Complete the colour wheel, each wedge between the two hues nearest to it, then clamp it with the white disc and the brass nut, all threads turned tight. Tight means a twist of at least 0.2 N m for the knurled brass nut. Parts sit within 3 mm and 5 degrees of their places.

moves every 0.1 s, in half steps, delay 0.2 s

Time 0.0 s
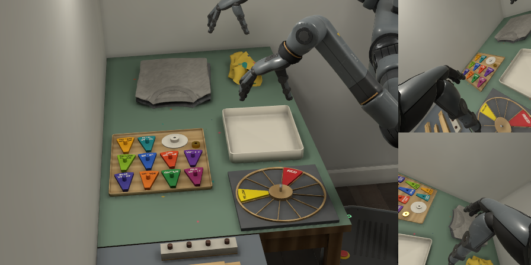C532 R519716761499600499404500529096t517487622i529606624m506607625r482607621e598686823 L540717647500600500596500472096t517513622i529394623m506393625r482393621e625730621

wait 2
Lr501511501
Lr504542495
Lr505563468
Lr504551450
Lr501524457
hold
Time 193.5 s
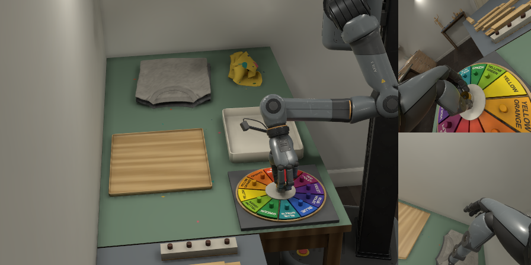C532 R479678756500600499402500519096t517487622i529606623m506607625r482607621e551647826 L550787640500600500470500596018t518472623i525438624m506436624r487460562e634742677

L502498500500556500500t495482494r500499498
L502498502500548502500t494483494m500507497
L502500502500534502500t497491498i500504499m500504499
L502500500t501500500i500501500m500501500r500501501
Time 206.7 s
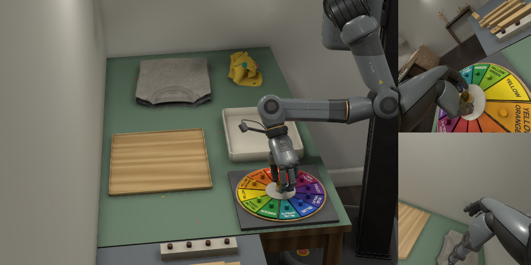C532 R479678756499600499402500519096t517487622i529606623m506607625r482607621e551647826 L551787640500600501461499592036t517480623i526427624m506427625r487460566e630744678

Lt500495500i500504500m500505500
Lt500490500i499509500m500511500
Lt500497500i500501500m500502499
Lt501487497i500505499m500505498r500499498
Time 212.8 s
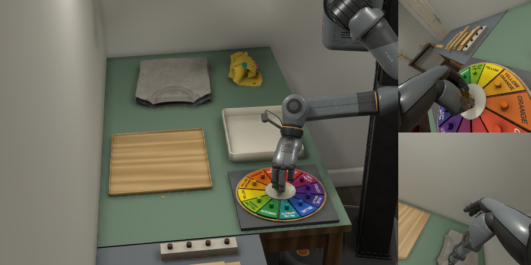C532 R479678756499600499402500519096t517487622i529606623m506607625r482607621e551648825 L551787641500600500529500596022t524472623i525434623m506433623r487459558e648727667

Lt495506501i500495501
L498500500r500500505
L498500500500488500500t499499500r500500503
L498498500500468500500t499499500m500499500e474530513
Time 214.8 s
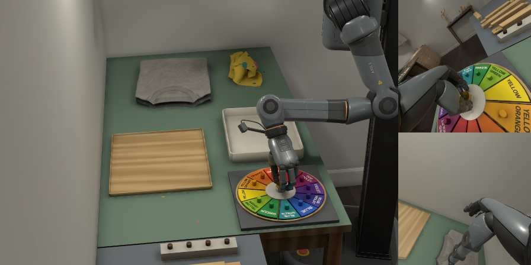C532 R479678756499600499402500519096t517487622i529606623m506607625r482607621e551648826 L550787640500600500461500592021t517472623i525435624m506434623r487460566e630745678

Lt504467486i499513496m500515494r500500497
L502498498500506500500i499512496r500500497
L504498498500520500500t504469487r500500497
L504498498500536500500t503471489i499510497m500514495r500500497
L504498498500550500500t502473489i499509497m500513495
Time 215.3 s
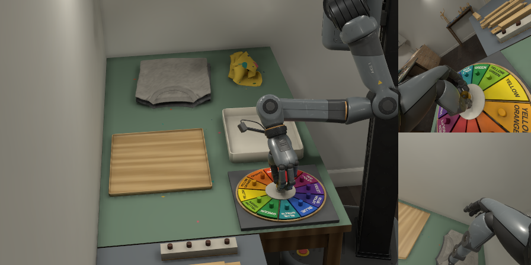C532 R479678756500600499402500519096t517487622i529606623m506607625r482607621e551648826 L550787641500600500462500593018t517470623i525437623m506434623r487460561e630744678

L504498498500558500500t500475491m500511496r500499498e557450460
L504500498500560500500t498477492i499508498m500510497
L504500500500554500500t496479492m500509497r500499499
L504500500500546500500t494480493i500507498m500508497r500499499
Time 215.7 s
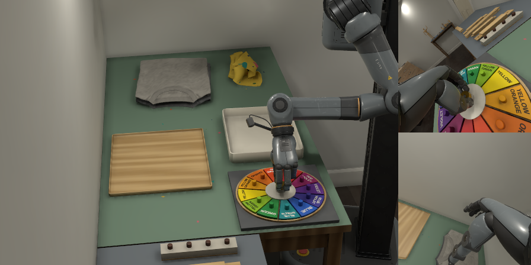C532 R479678756500600499402500519096t517487622i529606623m506607625r482607621e551648825 L550787641500600500489500599017t521470623i525437623m506435623r487460558e640737673

L506500501500534500500t496491497i500503499m500505498
Lt500502500i500498500m500501499r500501500
Lt500503500i500498500m500500499r500501501
Lt499503500i500498500m500500499
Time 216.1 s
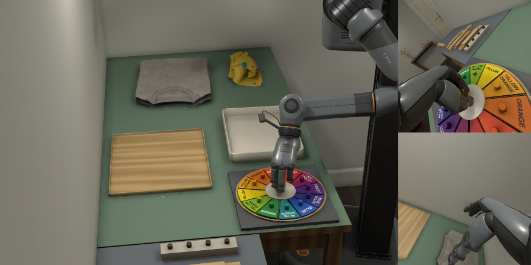C532 R478678756500600499402500519096t517487622i529606623m506607625r482607621e551648825 L550787641500600499527501596015t523468623i525438623m506434624r487458557e648729667

Lt499502500i500498500m500499500
Lt499503500i500497500m500498500
Lt496509501i501492501m500493501r500500503
L500500500t495509501i501490501m500494501r500501506
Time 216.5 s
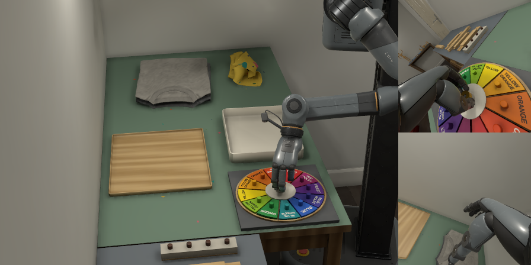C532 R479678756499600499402500519096t517487622i529606623m506607625r482607621e551648825 L551787641500600500529501596021t524472623i525434624m506433624r487459558e648728667

Lt495505501i500495501
Lr500500505
L498500500500490500500t498500500i500502500r500500504e490508499
L498500500500468500500e474530513
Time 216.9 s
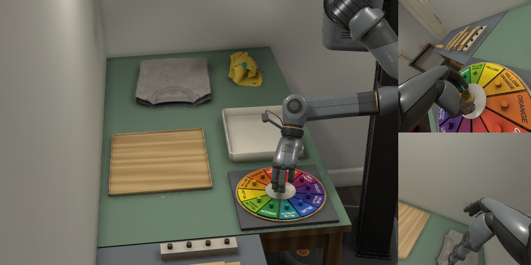C532 R479678756499600499402500519096t517487622i529606623m506607625r482607621e551648825 L551787641500600500529500596037t519480624i526425625m506427625r487460563e649728667

L498500498500446500500
L500500496500428500500
L500500498500426498500e428564544
L500498500500436498500
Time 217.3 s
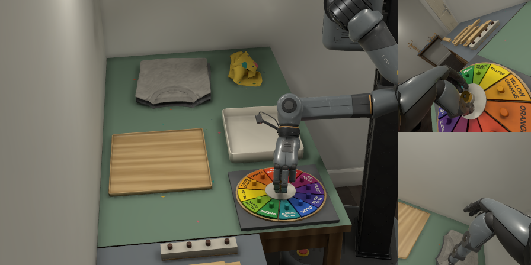C532 R479678756499600499402500519096t517487622i529606623m506607625r482607621e551648825 L551787640499600500507500600036t517480624i526427625m506427625r487460567e644733670

L500498500500456498500
L500500500500480500500
hold
hold
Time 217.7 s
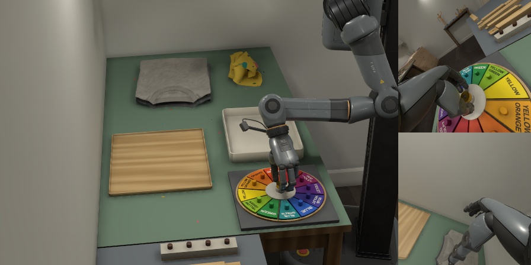C532 R479678756499600499402500519096t517487622i529606623m506607625r482607621e551648826 L551787641500600500463500593036t517480624i526427625m506427625r487460567e631744679

hold
Lt499494500i499506500m500506500
Lt499488500i499511500m500511500
Lt500495499i500503499m500502499
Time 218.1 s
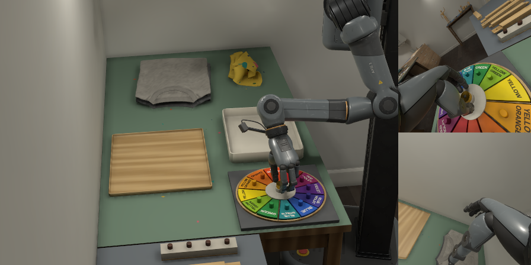C532 R479678756499600499402500519096t517487622i529606623m506607625r482607621e551648826 L551787640500600500461500592036t517480624i526427625m506427625r487460567e630745679

Lt502484496i499508498m500507498r500499498
Lt503473490i499512496m500511495r500500497
Lt504466486i499516495m500516494r500500497
Lr500500497
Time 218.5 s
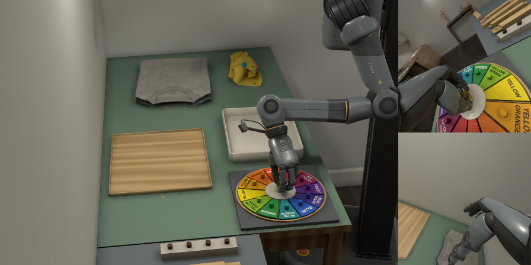C532 R479678756499600499402500519096t517487622i529606623m506607625r482607621e551648826 L551787641500600500461500592021t517472623i525435624m506434624r487460566e630745679

L500498496t504467486i499515495m500516493r500500497
L502498496500506500500r500500497
L502498496500518500500t504469487i499514495m500515494r500500497
L502498498500532500500t504470488i499512496m500514494
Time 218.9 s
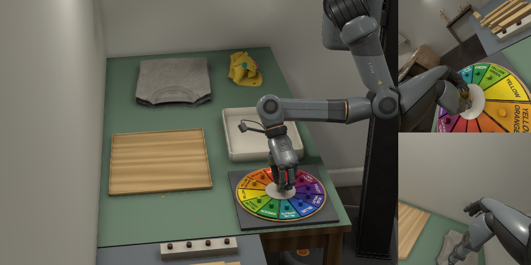C532 R479678756500600499402500519096t517487622i529606623m506607625r482607621e551648826 L550787641500600500461500592018t517471623i525437624m506435624r487460562e630745679

L502500498500542500500t503472489i499511496m500513495r500499497e544466469
L502500498500548500500t501474490i499510496m500512495
L502500498500552500500t499475491i499510497m500511496
L502500500500554500500t498476491i499509497m500510496r500499499
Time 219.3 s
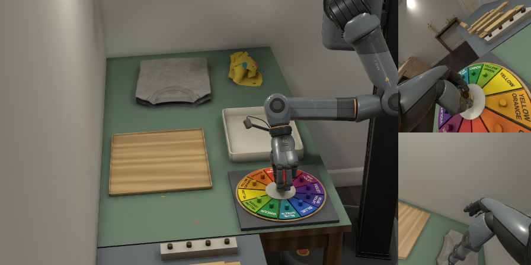C532 R479678756499600499402500519096t517487622i529606623m506607625r482607621e551648826 L550787641500600500485500599017t520471623i525438624m506436624r487459558e636740675

L502500500500556500500t496476491m500509496e549442463
L504500500500554500500
L506500499500554500500
L508500499500550500500t494477492m500512496r500499499
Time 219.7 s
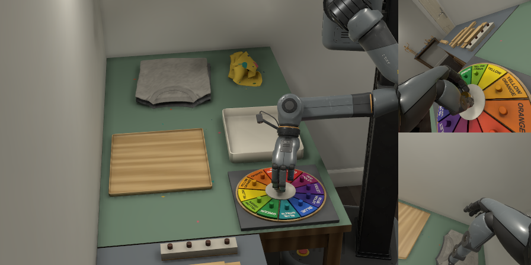C532 R479678756500600499402500519096t517487622i529606623m506607625r482607621e551647825 L550787641500600500524500597016t522469623i525439623m506435624r487458557e645731668

L508498499500542500500e528446471
L506500499500528500500t492478491m500512495e517460476
Lt491480492m500514494
Lt492483493i500504499
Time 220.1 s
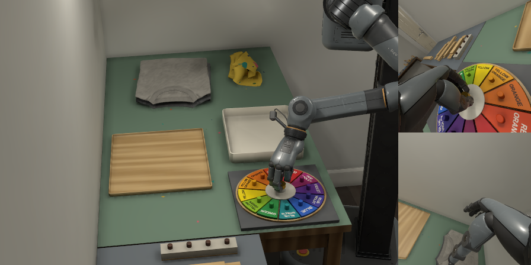C532 R479678756500600499402500519096t517487622i529606623m506607625r482607621e551647826 L550787641500600500551500586014t523467623i525439623m506434625r486457556e652720662

Lt492484493i500503499m500513494
L511500493t492484494
Lt495492498i500501500m500507498
Lt500499500i500501500m500500501
Lt500501500i500499500m500499500
Li500499500m500499500
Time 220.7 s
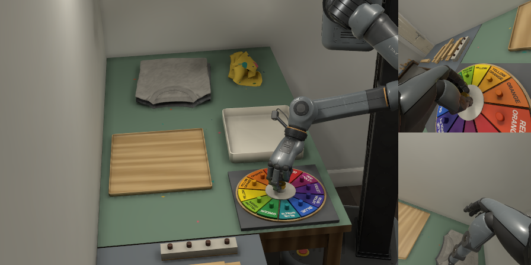C532 R478678756500600499402500519096t517487622i529606623m506607625r482607621e551647826 L549787642500600500556500583013t521467623i525441623m506434624r486457556e652718661

Lt498502499i500498499m500498499
Lt498502500i500498500m500498500
Lt496509500i501491500m500493499r500501504
Lt495511500i501489501m500495500r500503506
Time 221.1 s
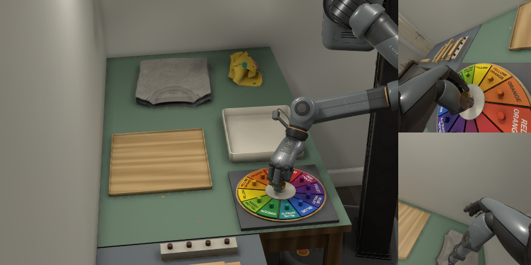C532 R479678756500600499402500519096t517487622i529606623m506607625r482607621e551647825 L550787641500600500556500583018t522470623i525438623m506432625r486457556e653717661

Lt494511500i501488501m500497500r500502507
L500500500t498504500i500496501r500501506
R500500502 L498500500500490500500t500500501m500501500r500500504
L498498500500470500500i500502500r500500503
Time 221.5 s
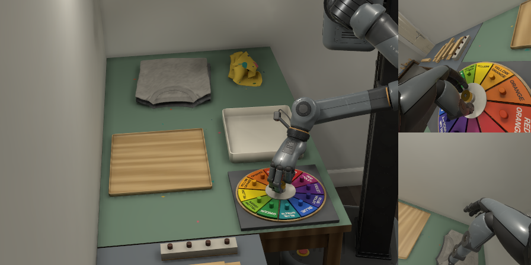C532 R479678756499600499402500519096t517487622i529606623m506607625r482607621e551647825 L551787641500600500556500583039t517481623i526425624m506426625r487460563e653717661

R500500502 L498498500500448500500t500498500
L498500500500430500500t500499500
L498500500500420500500e438582547
L498500498500416500500
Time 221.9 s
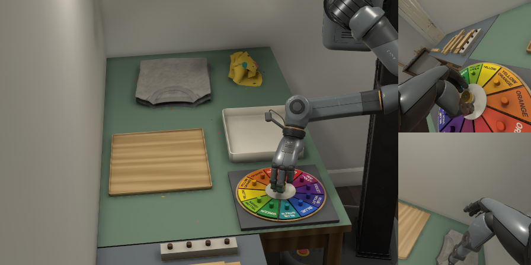C532 R479678756499600499402500519096t517487622i529606623m506607625r482607621e551647826 L551787640500600500531500595037t517480624i526426624m506427624r487460566e650724665

L498500496498422498500
R500500498 L500500498498434498500
L502500500500456498500e453530521
L502500500500480500500
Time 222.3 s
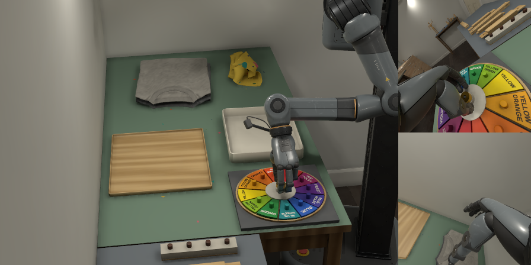C532 R479678756499600499402500519096t517487622i529606623m506607625r482607621e551648826 L550787640500600500474500597037t517480624i526426624m506427624r487460566e636741676

hold
hold
hold
Lt500495500i500504500m500505500
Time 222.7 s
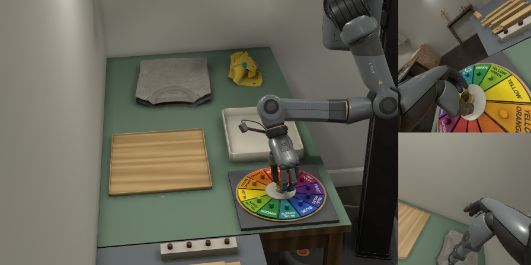C532 R479678756499600499402500519096t517487622i529606623m506607625r482607621e551648826 L551787640500600500460500592037t517480624i526426624m506427624r487460566e630744679

Lt500489500i499510500m500511500
Lt500489500i499511500
L500500500t500496499i500501500m500501499
Lt501486495i500502498m500504497r500500498
Lt503474490i499508496m500510494r500500497
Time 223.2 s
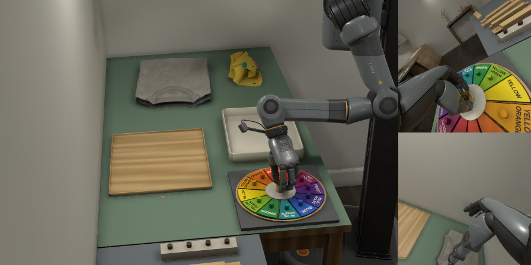C532 R479678756499600499402500519096t517487622i529606623m506607625r482607621e551648826 L551787640500600500461500592022t517474624i525435624m506435625r487460566e630744678

Lt503469487i499512496m500514494
Lt503470488i499511497r500500497
L502498496500508500500t503468487i499513496m500516493r500500497
L502498496500522500500t504469487
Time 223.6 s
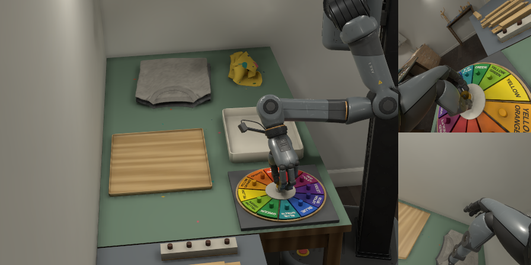C532 R479678756500600499402500519096t517487622i529606623m506607625r482607621e551648826 L550787641500600500461500592019t517471623i525436623m506435623r487460564e630745679

L502498498500536500500r500500497
L502498498500546500500m500516494
L502498498500554500500e555452464
L502498498500558500500t499470488i499511497m500514495r500499498
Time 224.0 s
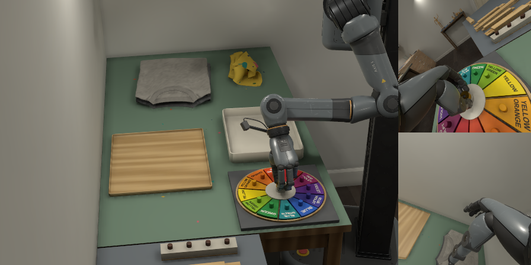C532 R479678756500600499402500519096t517487622i529606623m506607625r482607621e551648826 L550787641500600500474500597017t519470623i525437623m506435623r487459561e634742676

L502500500500560500500
L500500500500562502500t494472488m500511495r500499498
L500500500500558502500t491474489i499511496r500499499e543436461
L504500500500546500500t491477491i499509497m500511495r500499499
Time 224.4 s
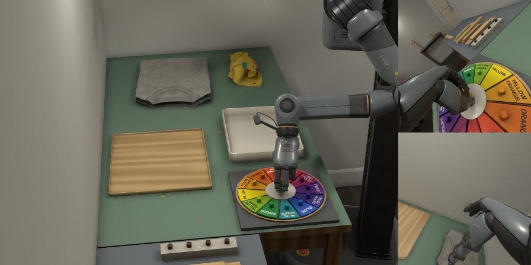C532 R479678756499600499402500519096t517487622i529606623m506607625r482607621e551647825 L551787641500600500514500599016t525470623i525436624m506437624r487459558e645732669

L508500499500532498500t491479492i500506498
Lt491480492i500505498
Lt490481493
L506500497500502500500
